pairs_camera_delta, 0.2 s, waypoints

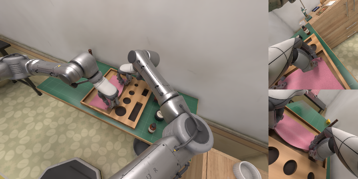R -59 -41 715, -11 61 79, -90 -39 18, 5, tips 17 42 133, 26 63 135, 6 63 134, -11 45 67. L -128 73 617, -8 62 78, -90 -37 21, 6, tips 17 -42 133, 26 -64 135, 7 -64 134, -11 -45 67. Base. Camera 574, 9 -62 -78

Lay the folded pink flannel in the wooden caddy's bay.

R: position x=+12 y=+1 z=-5 rotation rx=+0.0 ry=+0.0 rz=+0.2 grip=+25 thumb thumb_x=-3 thumb_y=-15 thumb_z=+1 index index_x=-1 index_y=+10 index_z=+0 middle middle_x=+1 middle_y=+10 middle_z=+2 ring ring_x=+0 ring_y=-2 ring_z=+4 | L: position x=+12 y=+1 z=-6 rotation rx=+0.1 ry=-0.1 rz=+0.2 grip=+24 thumb thumb_x=-2 thumb_y=+14 thumb_z=+2 index index_x=+0 index_y=-9 index_z=+0 middle middle_x=+0 middle_y=-10 middle_z=+2 ring ring_x=+0 ring_y=+2 ring_z=+4 | base forward=+0 left=+0 turn_left=+0.0
